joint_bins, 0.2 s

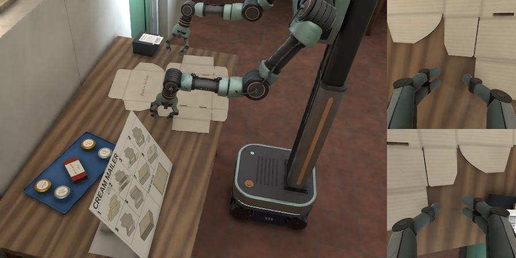R joints 36 2 50 14 -73 -9, 655 -211 831, 24 19 -95, 96 7 26, 39, tips 0 -29 146, 12 28 147, -12 28 147. L joints 24 11 67 20 -80 3, 598 294 828, 22 -15 -96, -97 -15 -20, 39, tips 0 29 145, 12 -27 146, -12 -27 146. Torso joints 797. Base. Camera 292 1480 1944, 10 -71 -70, -98 -19 5

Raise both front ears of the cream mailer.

132 128 111 129 140 125 80 128 128 128 128 128 128 128 128 128 130 127 116 127 137 125 80 128 128 128 128 128 128 128 128 128 128 128 128 128
